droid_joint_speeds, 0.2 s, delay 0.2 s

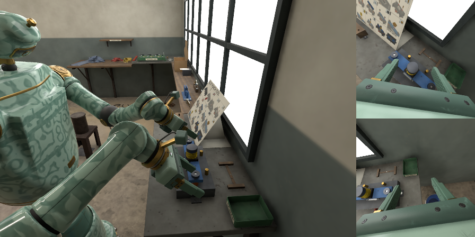R joints 70 50 -54 106 -160 88 17, 614 -267 241, 72 6 -69, 9 -100 1, 78. L joints 64 -23 -34 63 107 130 12, 623 -7 237, 63 37 -69, 50 -86 -1, 84. Torso joints 353. Base. Camera 545 -629 615, 6 88 -46, 100 -7 0

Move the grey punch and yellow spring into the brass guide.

[0.07, 0.05, 0.04, 0.11, -0.01, 0.09, 0.00, 0.29, 0.03, 0.00, -0.03, 0.17, -0.18, 0.22, -0.19, 0.24, -0.088, 0.000, 0.000, 0.00]
